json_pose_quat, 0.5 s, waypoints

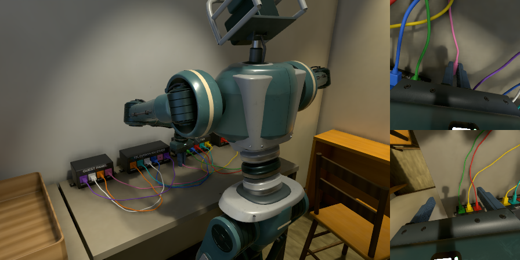R 390 -392 139, 0 0 -100, 0 100 0, 100. L 455 -12 12, 0 0 -100, -21 98 0, 10. Base. Camera -535 617 609, 77 -55 -34, -58 -82 1
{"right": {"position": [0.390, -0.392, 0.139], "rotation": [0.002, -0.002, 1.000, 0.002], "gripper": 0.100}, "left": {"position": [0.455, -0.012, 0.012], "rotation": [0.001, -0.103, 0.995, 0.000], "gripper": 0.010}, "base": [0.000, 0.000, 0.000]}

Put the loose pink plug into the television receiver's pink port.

{"right": {"position": [0.390, -0.392, 0.138], "rotation": [0.002, -0.002, 1.000, 0.001]}, "left": {"position": [0.447, 0.007, 0.080], "rotation": [0.005, -0.059, 0.998, 0.000], "gripper": 0.000}}
